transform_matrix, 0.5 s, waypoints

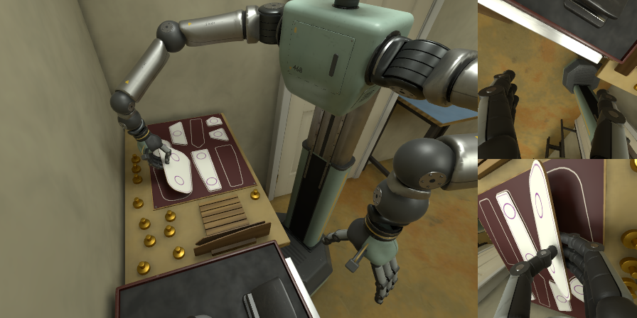R 504 -366 953, -30 16 -94, 82 -45 -34, 0, tips 0 -8 145, 23 8 147, 0 9 146, -23 9 146. L 380 382 1115, -1 0 -100, 0 -100 0, 126, tips 0 76 145, 23 -74 147, 0 -74 147, -23 -74 147. Base. Camera 757 417 1676, -47 -57 -67, -78 63 2
right matrix: 0.477 0.825 -0.304 0.504 0.879 -0.449 0.163 -0.366 -0.002 -0.345 -0.939 0.953; gripper: 0.000; thumb: 0.000 -0.008 0.145; index: 0.023 0.008 0.147; middle: 0.000 0.009 0.146; ring: -0.023 0.009 0.146
left matrix: 1.000 0.000 -0.009 0.380 0.000 -1.000 -0.001 0.382 -0.009 0.001 -1.000 1.115; gripper: 0.126; thumb: 0.000 0.076 0.145; index: 0.023 -0.074 0.147; middle: 0.000 -0.074 0.147; ring: -0.023 -0.074 0.147
base: 0.000 0.000 0.000

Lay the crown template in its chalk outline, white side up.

right matrix: 0.477 0.826 -0.300 0.518 0.879 -0.449 0.161 -0.371 -0.002 -0.341 -0.940 0.937; gripper: 0.001; thumb: 0.000 -0.009 0.145; index: 0.023 0.009 0.147; middle: 0.000 0.010 0.147; ring: -0.023 0.010 0.147
left matrix: 1.000 0.001 -0.003 0.379 0.001 -1.000 -0.001 0.382 -0.003 0.001 -1.000 1.115
